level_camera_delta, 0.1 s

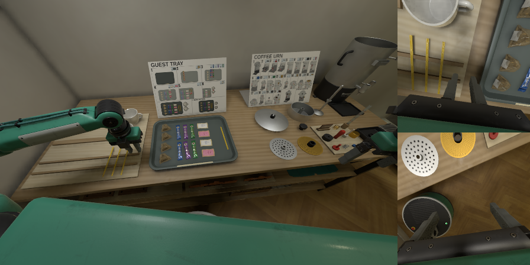R 534 391 200, 0 100 -1, 100 0 -9, 110. L -279 493 310, 0 100 0, 99 0 13, 26. Base. Camera 563, 0 77 64, 100 0 0

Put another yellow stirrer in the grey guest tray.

R500500500500500500500 L460501489500500500500 B500500500
